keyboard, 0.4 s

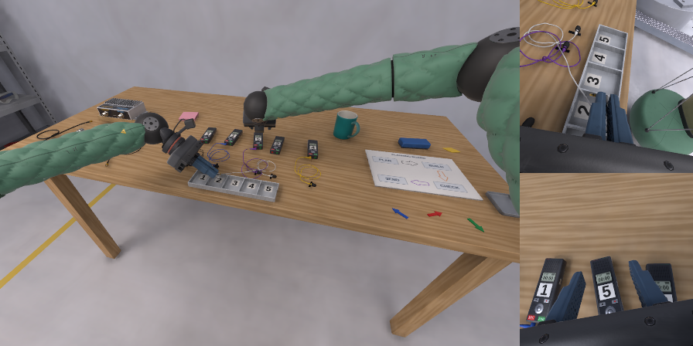R 4 406 777, 4 68 73, 100 0 -5, 57. L -141 424 516, 77 61 -19, -21 -4 -98, 4. Camera 478, 0 64 77, 100 0 0

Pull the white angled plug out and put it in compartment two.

R> a8 r2 w7 q2 L> r1 s1 x4
